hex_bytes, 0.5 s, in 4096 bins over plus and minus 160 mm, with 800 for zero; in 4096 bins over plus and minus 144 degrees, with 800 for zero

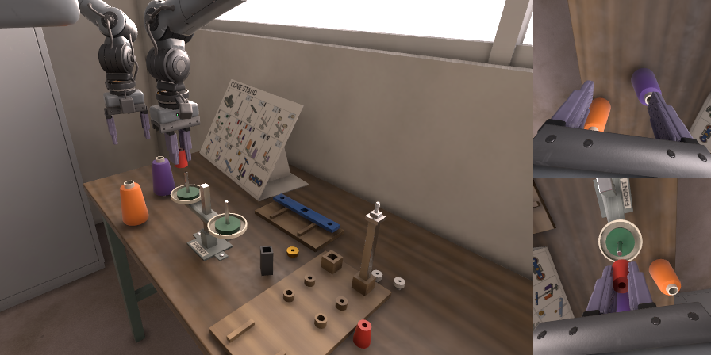R -200 328 741, 0 100 0, -77 0 -64, 20. L -377 344 910, 0 100 0, 87 0 49, 76. Base. Camera 528, 0 46 89, 100 -1 0

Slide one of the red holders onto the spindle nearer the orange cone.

8F67FF84B800800800FEE80080080080080080031C800800800
